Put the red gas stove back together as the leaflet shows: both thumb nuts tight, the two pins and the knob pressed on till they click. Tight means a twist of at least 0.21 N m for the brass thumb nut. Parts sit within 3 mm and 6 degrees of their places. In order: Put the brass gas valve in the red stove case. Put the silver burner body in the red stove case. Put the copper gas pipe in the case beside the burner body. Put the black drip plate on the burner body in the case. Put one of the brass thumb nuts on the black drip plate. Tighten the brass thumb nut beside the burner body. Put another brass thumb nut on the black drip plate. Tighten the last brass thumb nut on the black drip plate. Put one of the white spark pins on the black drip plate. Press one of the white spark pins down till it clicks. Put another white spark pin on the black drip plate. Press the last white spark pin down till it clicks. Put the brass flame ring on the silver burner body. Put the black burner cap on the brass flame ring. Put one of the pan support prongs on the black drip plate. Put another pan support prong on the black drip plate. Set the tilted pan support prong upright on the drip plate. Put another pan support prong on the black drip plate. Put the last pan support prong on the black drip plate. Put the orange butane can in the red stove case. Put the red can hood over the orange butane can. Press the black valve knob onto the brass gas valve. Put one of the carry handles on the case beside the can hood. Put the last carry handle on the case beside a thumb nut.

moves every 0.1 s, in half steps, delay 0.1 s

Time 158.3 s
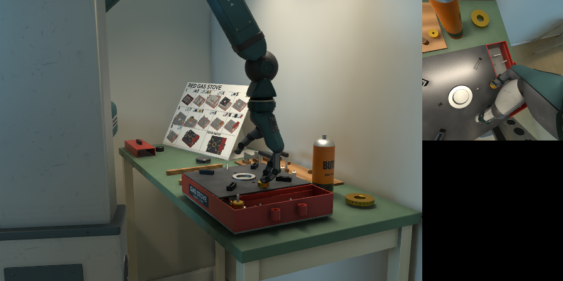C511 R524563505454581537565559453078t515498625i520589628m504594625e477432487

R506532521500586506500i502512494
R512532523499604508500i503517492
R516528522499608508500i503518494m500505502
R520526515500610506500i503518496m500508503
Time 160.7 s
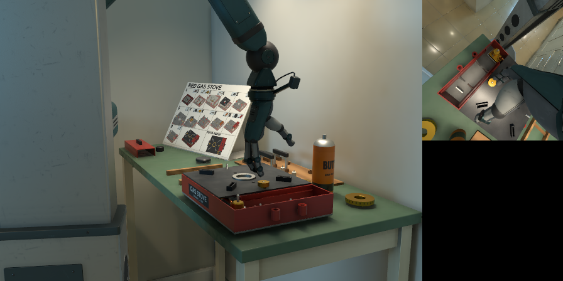C511 R538557503554580526428560466088t515499625i521604624m504600625e474430489

R498496499t500505500i500491501m500496500
R500476500t500511500i500488500m500489500
R502452501500498500500t500511500i500489500m500489500
R504426506501488496500t500511500i500489500m500488500
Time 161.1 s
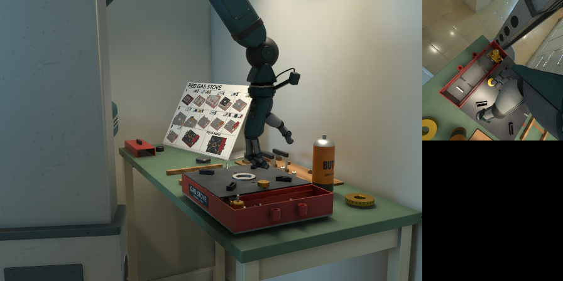C511 R538552503554580526428560465064t515508625i521586625m504587626e471428488

R509414511502476494500t500510500i500490500m500489500
R517434520501456492500t500502500i500498500m500499500
R522466528500438487500t500501500i500496500m500496500
R527488534499430485500t500499500i500499500m500498500
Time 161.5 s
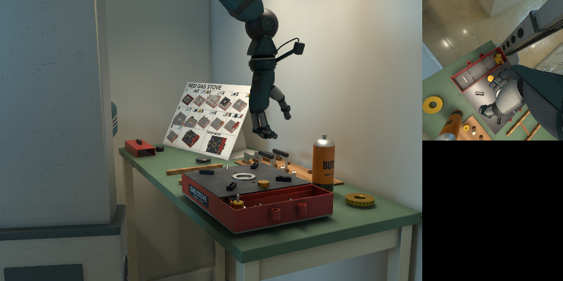C511 R541538508548576543446565446051t515514625i521579626m504580626e463422487

R528498536497428482500t500505499i500495499m500496499
R530500537495426482500t500503500i500499500
R529500539493424481500t500504500i500497500m500498500
R529502539492426480500t500499500i500501500m499500500
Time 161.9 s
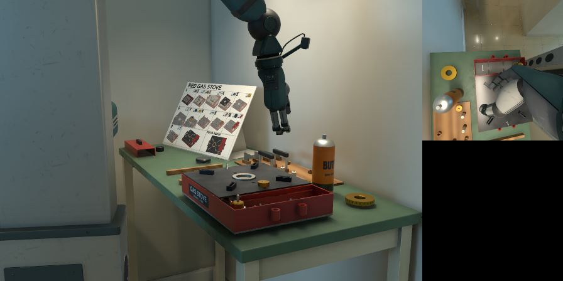C511 R546537516531573561486567427044t515517624i521576625m505576625e465423488

R529500541490428480500t499500500
R527498540488428479500i500501500
R527500540486428479500
R528500543484428478500
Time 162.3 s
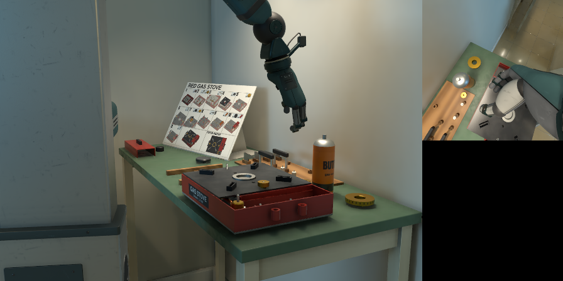C511 R551537525506576565537559428044t515517624i521576625m504576625e468426490

R528498545482428477500m501500500
R526498544480430477500
R526498544480430477500
R525498546479432474500
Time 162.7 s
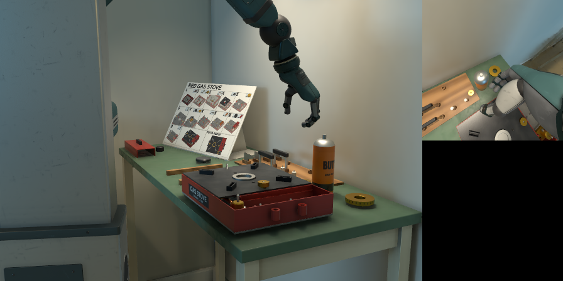C511 R557537535486586549583538458044t515517624i521576625m504576625e472430494

R523498545477432474500t501500500
R523498545475432473500
R521498547475434473500
R521502547473434472500
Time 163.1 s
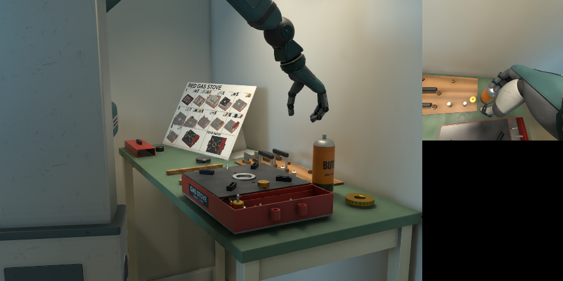C511 R563537544485596524599515501044t515517625i521576625m505576625e475434498

R517512543473436472500
R515540538476446476500
R513570531481458479500
R507594519490476486500
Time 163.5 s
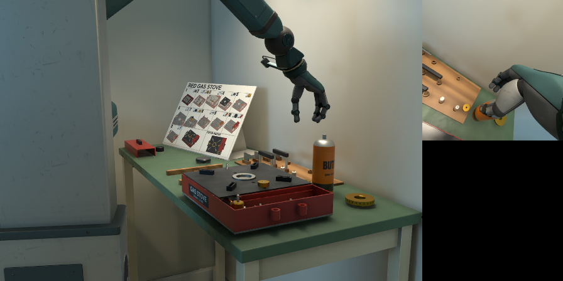C511 R566543550496600504593503537044t515517625i521576625m505576625e477438502

R501606509496490494500
R497606501
R498600499
R500580500
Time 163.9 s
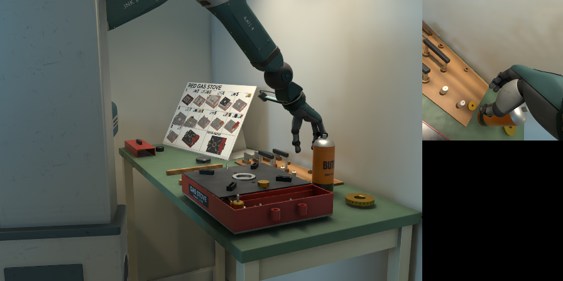C511 R567568552499600499590501544044t515517625i521576625m505576625e487453508

R500556500
R498530499
hold
hold
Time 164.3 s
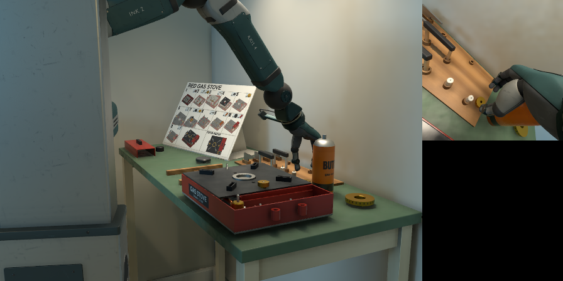C511 R567576552500600500590500544044t515517625i521576625m505576625e490458509

hold
R499514497
R499532496
R499538496
R499536497
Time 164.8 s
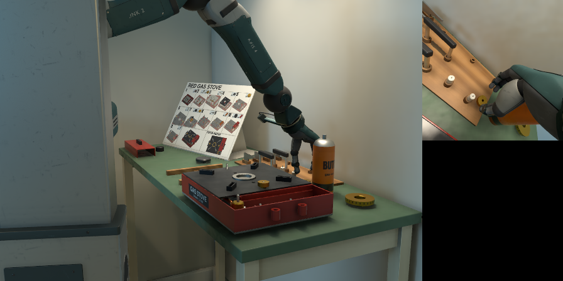C511 R567580551500600500590500544044t515517625i521576625m505576625e491462510

R499534497
R500526500
R500514500
R500504500
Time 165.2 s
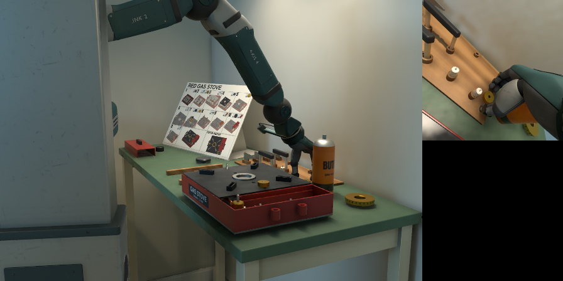C511 R567587551500600500590500544044t515517625i521576625m505576625e493466511

hold
hold
Rt500505500i500495500m500495500
hold
Rt500505500i500495500m500495500
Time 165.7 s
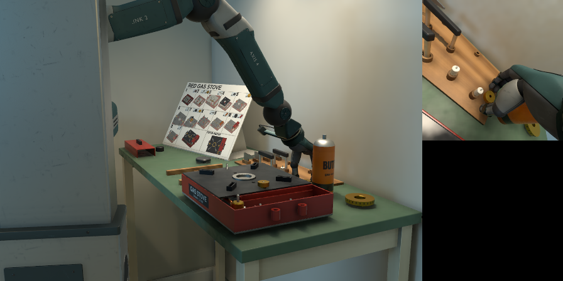C511 R567587551500600500590500544039t516519625i521574625m505574625e493466511

Rt500505500i500495500m500495500
Ri500496500m500496500
Rt500504500i500495500m500495500
Rt499505500i500495500m500495500
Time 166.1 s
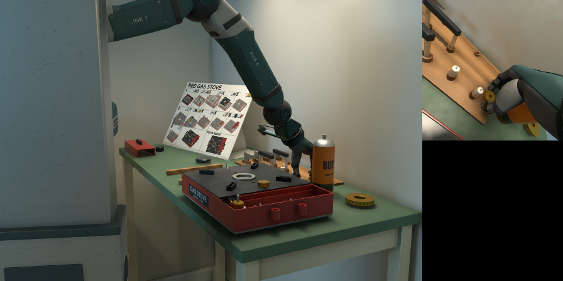C511 R567587551500600500590500544028t516525625i521568625m505568625e493466511

Rt499505500i500495500m500495500
Rt500501500i500498500m500495500
Rt500504499m499500500
Rt501509498i500496499m500499499
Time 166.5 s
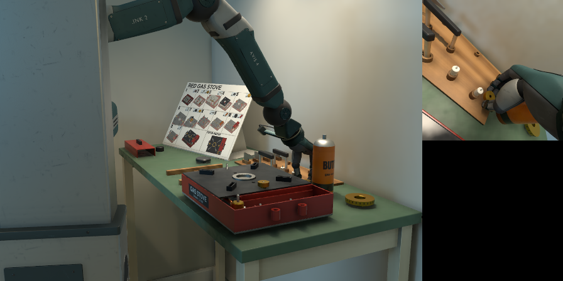C511 R567587551500600500590500544023t515526625i521565626m504564626e493466511

Rt501514496i500492497m500498498
Rt501514496m500496498
Rt501512497
Rt501509498i499493498m500496499
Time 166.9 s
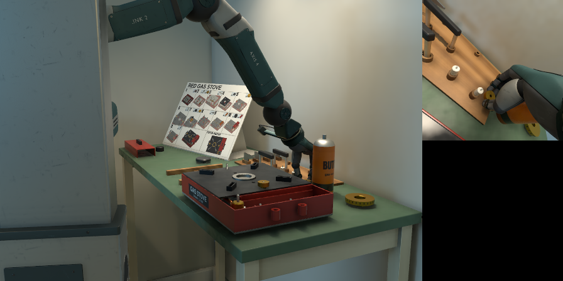C511 R567587551500600500590500544020t515529624i521564625m504565625e493466511

hold
hold
R500484500i500493499
R500470500
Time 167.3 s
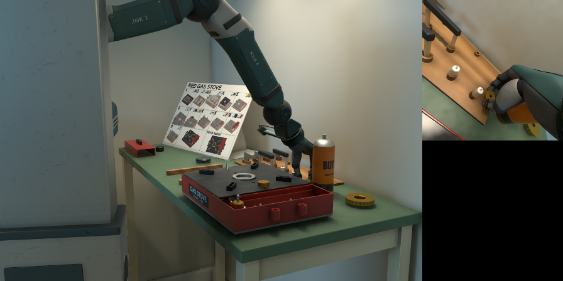C511 R567587551500600500590500544021t515529624i521564625m504564625e492465510

R500466500
R498472499
R500482500
hold
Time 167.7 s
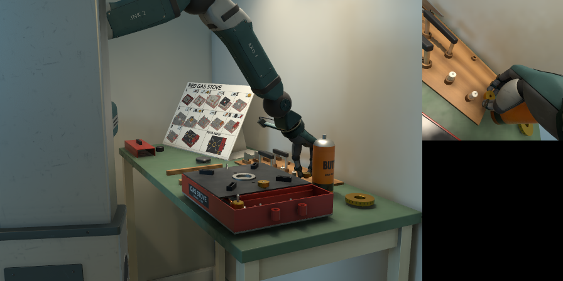C511 R567580551500600500590500544021t515529624i521564626m504564625e491461510

hold
hold
R500478500
R498454499
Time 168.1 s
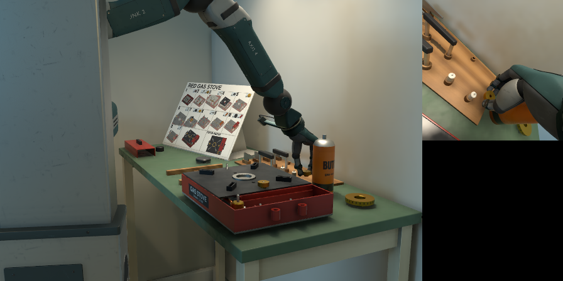C511 R567578551500600500590500544021t515529624i521564626m504564625e490459509

R486432498
R470424496
R444434497500496500500
R420456495500494500500t501511497i499492497
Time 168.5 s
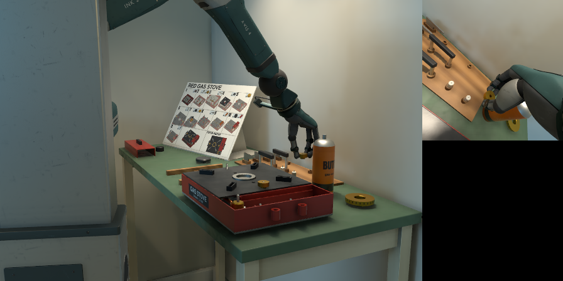C511 R562565550500600500590500544021t515529624i521564626m504564625e485450507

R405478495499494502500t501513497i499491497m501496499
R401494493499492502500m501495498
R399500495499490502500t501513496
R399500495499490502500
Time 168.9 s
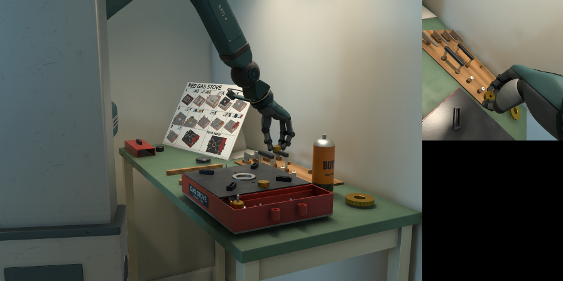C511 R542561549501600500587499549020t515528625i521564625m504564625e475437506

R399500495499490502500
R399502495499490502500
R404504496499490502500
R415508496499490502500
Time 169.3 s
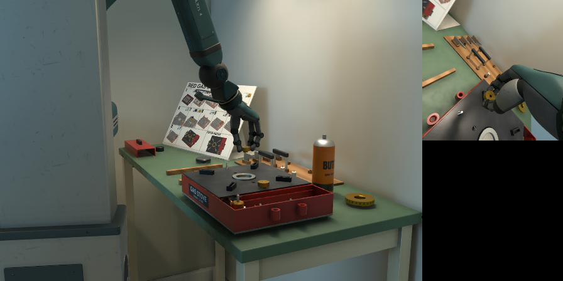C511 R518561546500600500582500557020t515529624i521564625m505564625e465429506

R442520498500492500500
R470530501
R489524503
R497508503499500502500
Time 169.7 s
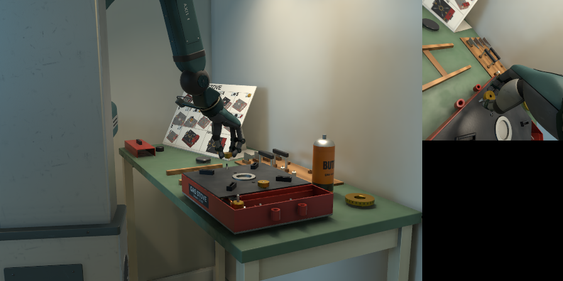C511 R510566546500600500580500560020t515529624i521564625m505564625e465430508

hold
hold
R500512500
R500526500
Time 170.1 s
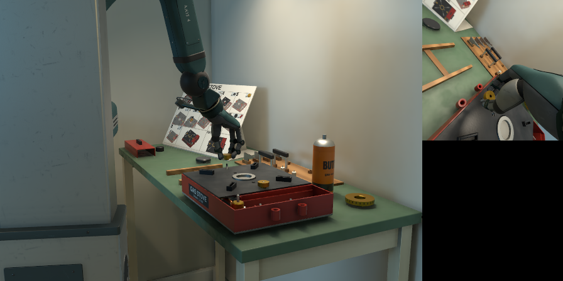C511 R509567546500600500580500560020t515529624i521564625m505564625e465431509

R500528500
R500524500
R500514500
hold
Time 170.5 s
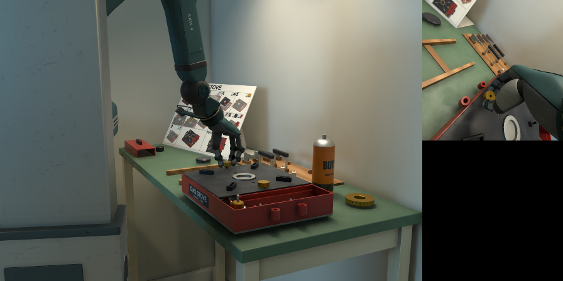C511 R509572546500600500580500560020t515528624i521563625m505564625e469435511

hold
Rt501507499i500496499m500498500
Rt501500500i500499500m500499500
Rt500498500i500502500m500502500
R498502499t500496500i500504500m500504500
Rt500493500i500508500m500508500
Rt500494500i500508500m500509500
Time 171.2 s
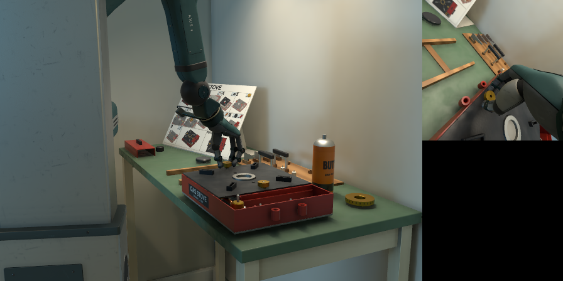C511 R509572546500600500580500560025t515526624i521566625m504566625e469435511

Rt500497500i500505500m500505500
hold
Rm500499500
hold
R500490500
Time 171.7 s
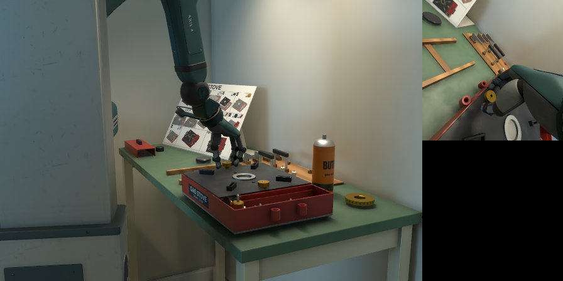C511 R509572546500600500580500560038t515521624i521573625m504573625e469435511

R500472500
R500460500
R500460500
R500472500
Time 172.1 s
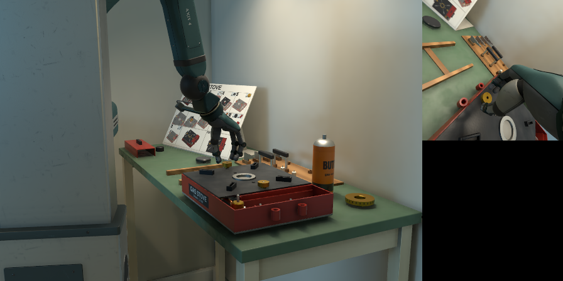C511 R509566546500600500580500560037t515521624i521573625m504573625e464429508

R500488500
hold
hold
R500476500498496499500t500488500i500512500m500512500
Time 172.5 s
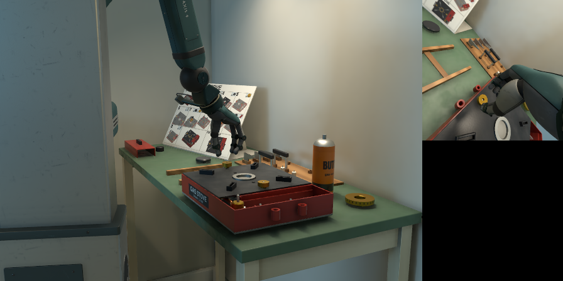C511 R509563546500600500580500560037t515521624i521573625m504573625e463428507

R501456503492490498500t500478500i500522500m500521500
R501458504483476494500i500519500m500520500
R502474507473460493500m500511500
R503488509467448491500
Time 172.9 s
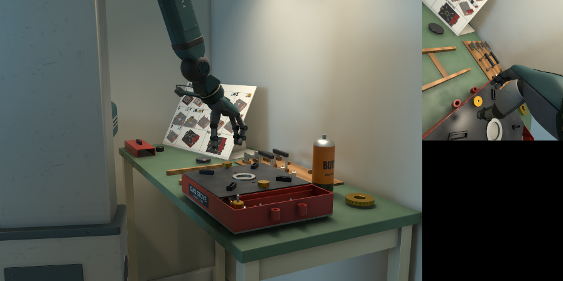C511 R510556546503600491572504570077t515501625i521594626m504593625e457424504

R504496508463440490500
R502500507463436490500
R502502507465436491500
R502502507467436491500
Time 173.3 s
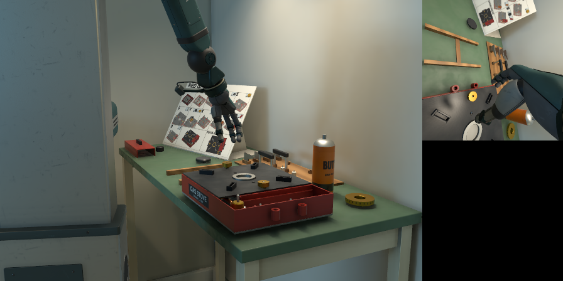C511 R511555547520593470535522591081t515498624i521595626m504594625e457424506

R503502505467434491500
R501502503468434494500
R501502503470432495500
R501502503472432495500
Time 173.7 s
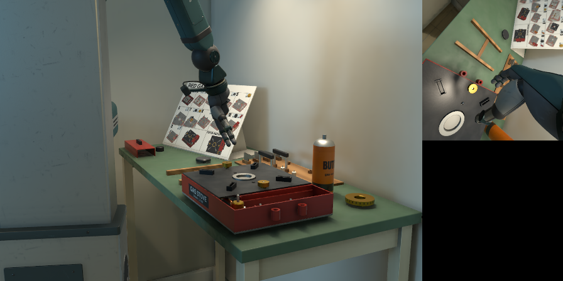C511 R512555547540584464496541591081t515498624i521595626m504594625e457426507

R504502501472432495500
R504502499473430498500
R504500499475430498500
R505500497477430501500
